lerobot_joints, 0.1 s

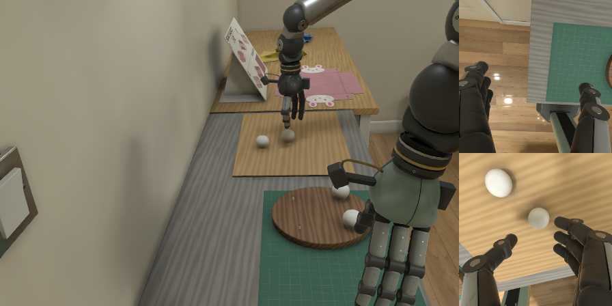R joints 116 48 -145 80 -57 23 -132, 573 -456 88, 0 1 -100, -29 -96 -1, 54, tips 0 -36 145, 23 35 146, 0 35 147, -23 34 146. L joints 141 65 -135 125 -71 6 -125, 485 345 222, 26 -1 -97, 0 -100 1, 126, tips 0 76 145, 23 -74 147, 0 -74 147, -23 -74 147. Torso joints 721. Base. Camera 599 802 617, 12 -88 -45, -99 -10 -7
{"right_j1.pos": 115.9, "right_j2.pos": 47.6, "right_j3.pos": -144.7, "right_j4.pos": 80.1, "right_j5.pos": -57.2, "right_j6.pos": 22.9, "right_j7.pos": -131.9, "right_grip.pos": 42, "right_thumb_x.pos": 0.0, "right_thumb_y.pos": -36.3, "right_thumb_z.pos": 145.0, "right_index_x.pos": 23.0, "right_index_y.pos": 35.1, "right_index_z.pos": 146.4, "right_middle_x.pos": 0.0, "right_middle_y.pos": 34.9, "right_middle_z.pos": 146.6, "right_ring_x.pos": -23.0, "right_ring_y.pos": 34.5, "right_ring_z.pos": 146.3, "left_j1.pos": 141.1, "left_j2.pos": 64.6, "left_j3.pos": -135.1, "left_j4.pos": 124.8, "left_j5.pos": -71.5, "left_j6.pos": 5.6, "left_j7.pos": -124.9, "left_grip.pos": 100, "left_thumb_x.pos": 0.0, "left_thumb_y.pos": 75.7, "left_thumb_z.pos": 144.9, "left_index_x.pos": 23.0, "left_index_y.pos": -74.0, "left_index_z.pos": 146.6, "left_middle_x.pos": 0.0, "left_middle_y.pos": -74.0, "left_middle_z.pos": 146.6, "left_ring_x.pos": -23.0, "left_ring_y.pos": -74.0, "left_ring_z.pos": 146.6, "t1.pos": 720.7, "forward.pos": 0.0, "left.pos": 0.0, "turn_left.pos": 0.0}

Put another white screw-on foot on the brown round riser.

{"right_j1.pos": 112.8, "right_j2.pos": 49.2, "right_j3.pos": -140.5, "right_j4.pos": 77.3, "right_j5.pos": -59.7, "right_j6.pos": 21.5, "right_j7.pos": -151.9, "right_grip.pos": 43, "right_thumb_x.pos": 0.0, "right_thumb_y.pos": -35.8, "right_thumb_z.pos": 145.0, "right_index_x.pos": 23.0, "right_index_y.pos": 35.4, "right_index_z.pos": 146.5, "right_middle_x.pos": 0.0, "right_middle_y.pos": 34.6, "right_middle_z.pos": 146.5, "right_ring_x.pos": -23.0, "right_ring_y.pos": 34.8, "right_ring_z.pos": 146.3, "left_j1.pos": 141.2, "left_j2.pos": 64.6, "left_j3.pos": -135.1, "left_j4.pos": 124.8, "left_j5.pos": -71.5, "left_j6.pos": 5.6, "left_j7.pos": -124.9, "left_grip.pos": 100, "left_thumb_x.pos": 0.0, "left_thumb_y.pos": 75.7, "left_thumb_z.pos": 144.9, "left_index_x.pos": 23.0, "left_index_y.pos": -74.0, "left_index_z.pos": 146.6, "left_middle_x.pos": 0.0, "left_middle_y.pos": -74.0, "left_middle_z.pos": 146.6, "left_ring_x.pos": -23.0, "left_ring_y.pos": -74.0, "left_ring_z.pos": 146.6, "t1.pos": 720.1, "forward.pos": -0.1, "left.pos": -0.1, "turn_left.pos": 0.0}
